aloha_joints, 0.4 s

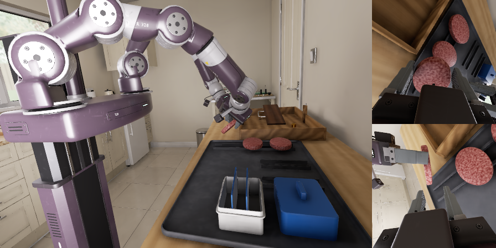R joints -33 59 27 53 74 52 -77, 437 259 140, -20 77 -61, 74 -28 -61, 40. L joints 46 27 56 71 66 40 -75, 440 393 114, 49 -33 -81, 33 -79 52, 78. Torso joints 834. Base. Camera 477 -554 330, -28 94 -22, 96 26 -10
[0.798, 0.476, 0.973, 1.233, 1.144, 0.691, -1.303, 0.83, -0.578, 1.031, 0.465, 0.921, 1.295, 0.904, -1.341, 0.43, 0.834, 0.000, 0.000, 0.000]

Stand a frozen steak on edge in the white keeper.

[0.828, 0.486, 0.992, 1.182, 1.150, 0.767, -1.444, 0.73, -0.633, 1.138, 0.418, 0.815, 1.408, 0.910, -1.278, 0.43, 0.835, 0.000, 0.000, 0.000]
